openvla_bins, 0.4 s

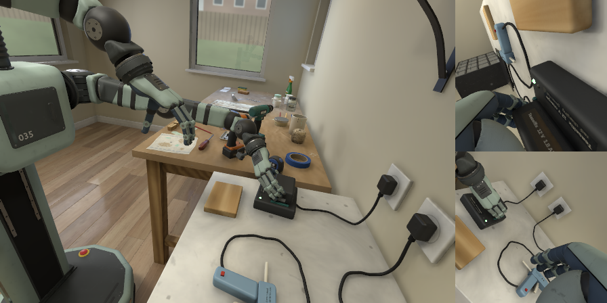R -123 -38 446, -10 89 44, 97 18 -14, 81, tips 13 -10 103, 18 89 104, 3 90 105, -11 90 102. L 147 101 634, 72 69 10, 29 -43 85, 81, tips 14 16 100, 18 -94 102, 3 -87 106, -11 -88 103. Camera 416, 10 -89 -44

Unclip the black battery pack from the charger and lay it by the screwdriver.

129 128 128 128 128 128 255 128 128 128 128 128 128 128 128 128 128 128 128 130 116 122 128 128 128 246 127 130 127 128 128 128 128 128 128 129 129 128
